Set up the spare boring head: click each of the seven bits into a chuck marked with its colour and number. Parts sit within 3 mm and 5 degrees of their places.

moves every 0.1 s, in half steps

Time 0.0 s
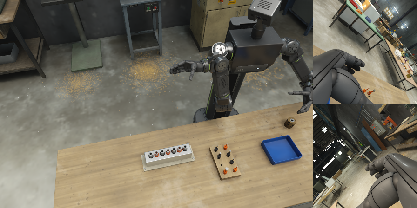C552 R520673427441499419419495559081t513490603i518589604m503590605r489590602l476588586e584748443 L663720421403509476474477594081t513510603i518411604m503411605r489410602l476412586e733768491

R500500503 L500498503
hold
Li501500500r500509501l500502501
Lm501500500r500536496l502520506
R500498503 Li502500500m502500500r502554473l505545497
Lr502546457l506552474
Lr502523461l504535460
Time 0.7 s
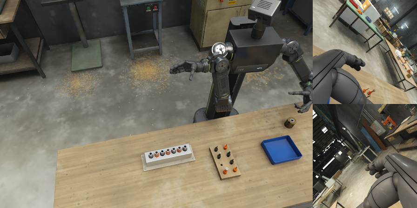C552 R520673427441499419419495559081t513490603i518589604m503590605r489590602l476588586e584748443 L663720421403509476474477594081t513510603i519411604m505411605r491463580l480455584e734768491

hold
Lr500500493l500501486
Ll501500498
Lr500500498l500500498 B500498499
Lr500500498l501500498 B499492496
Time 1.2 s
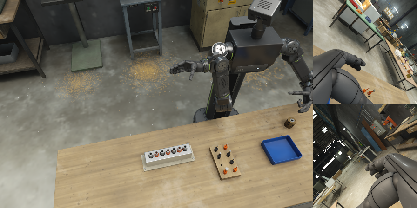C552 R520673427441499419419495559081t513490603i518589604m503590605r489590602l476588586e584748443 L663720421403509476475477594081t513511603i520411604m505411605r491467558l482468552e733768491

B499483491
Ll500500499 B498474486
Lr500499499 B497466482
B496459479
B495452476
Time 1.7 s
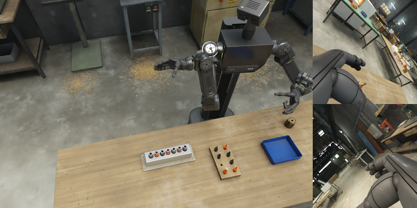C552 R499673434436499423423495564081t513490603i518589604m503590605r489590602l476588586e563748446 L641720419402509482480477595081t513511603i520411604m505411605r491466556l482468550e715768485

B495447472
B494442469
B494438467
B493435466
B493434465
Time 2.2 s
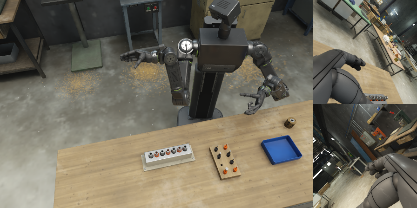C552 R455673452428499431431495572081t513490603i518589604m503590605r489590602l476588586e521748456 L595720421401509493491477597081t513511603i520411604m505411605r491466556l482468550e676768478

B493433465
B493433465
B493434466
B494437467
B494441469
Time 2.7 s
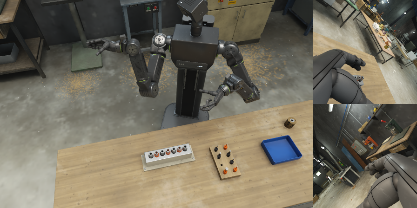C552 R409673478419499441441495581081t513490603i518589604m503590605r489590602l476588586e475748474 L544720429401510506504477597081t513511603i520411604m505411605r491466556l482468550e632768474

B494445471
B495450474
B496457477
B497464481
B498472485
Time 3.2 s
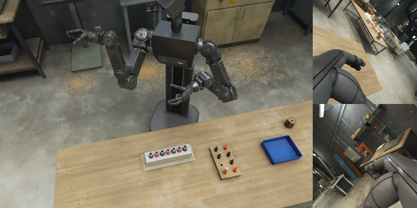C552 R378673501414499449449496586081t513490603i518589604m503590605r489590602l476588586e444748490 L508720439402510516513477596081t513511603i520411604m505411605r491466556l482468550e600768476

B498480489
B499488494
hold
hold
L506522495504498495500t500499500i500503501m500501500
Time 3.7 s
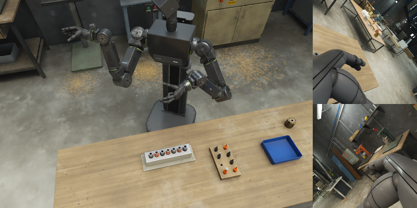C552 R373673506413499451451495587081t513490603i518589604m503590605r489590602l476588586e438748494 L500720441402509518515477596081t513511603i520411604m505411605r491466556l482468550e593768476

L506548491506496488500t500494501i500509501m500507500
L505580486512490479500t500489501i500514501m500512500
L504600482516488471500t500485501i500512500m500512500
L506608478519484466500t500487500i500510500m500512500
L508608477520484463500t500488500i500511500m500512500e526478495
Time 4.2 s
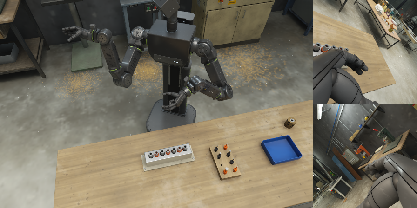C552 R373673506413499451451495587081t513490603i518589604m503590605r489590602l476588586e438748494 L502737437404523513505467594059t513496605i520426605m505424605r491466556l482468550e596769480

L508608477521482462500t500487500i500512500m500512500e537458480
L509606478521482462500t500488500i500511500m500512500e534450469
L509610476521484462500t500494500i500501500m500502500e525450466
L509612476520484463500t501484497i499506499m500507498r500500498l500499498e510462470
L509598478516488468500t500499500i500502500m500503500r500500499l500499500e497480480
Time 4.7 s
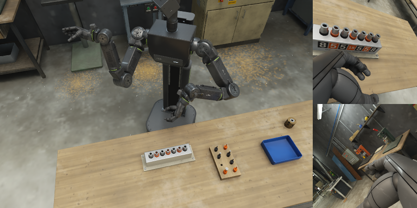C552 R373673505413499451451495587081t513490603i518589604m503590605r489590602l476588586e438748494 L503761432412547507483454587032t513481604i520438605m505436605r491466556l482467550e602761475

L508578484510490477500t500494499i500506499m500505499e495490486
L504546492506494488500t501485495i500511497m500510497r500500498l501500499e496494491
Lt500503500i500499500m500500501r500500501l501500500
Lt500506501m500498501
L500500503t499512503
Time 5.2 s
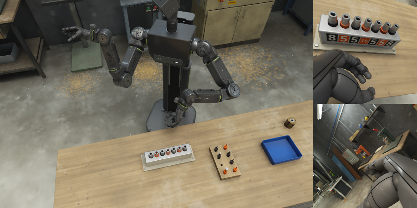C552 R373673505413499451451495587081t513490603i518589604m503590605r489590602l476588586e437748494 L504772429417555506474452584020t513475603i520443605m505442605r492466555l482467549e602759474

hold
hold
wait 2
L498498504
hold
hold
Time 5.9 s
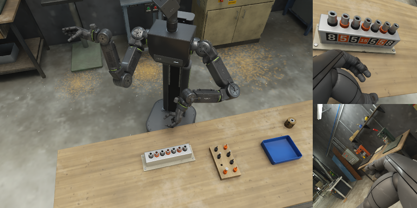C552 R373673505413499451451495587081t513490603i518589604m503590605r489590602l476588586e437748494 L504772429417555506474452584029t513481604i519440605m505440605r492466556l482467550e602759473

hold
L524496492499498496500
L548494481500494490500
L582494466498488484500e553444500
L606494455497482480500e565430504
L622492449498476474500e565426506
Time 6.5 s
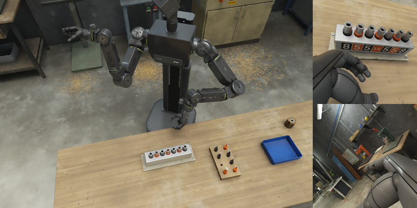C552 R373673505413499451451495587081t513490603i518589604m503590605r489590602l476588586e438748494 L516772424421561500465455582029t513481604i519440605m505440605r492466556l482467550e610752474

L625492446498474471500e558424507
L625490446496472468500e548428507
L625490446498470467500e539430506
L625492446496468465500e530434503
L623492447496468465500e525442504
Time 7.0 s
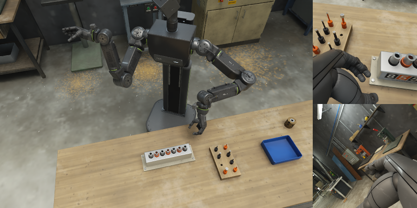C552 R373673505413499451451495587081t513490603i518589604m503590605r489590602l476588586e438748494 L543771412439577485440467573029t513481604i519440605m505440605r492466556l482467550e620736476

L625492446495468464500e520448503
L624492445496468465500e510464500
L624492445496470465500e510462500
L622492446498472467500e504464495
L622492446497474470500e506466498
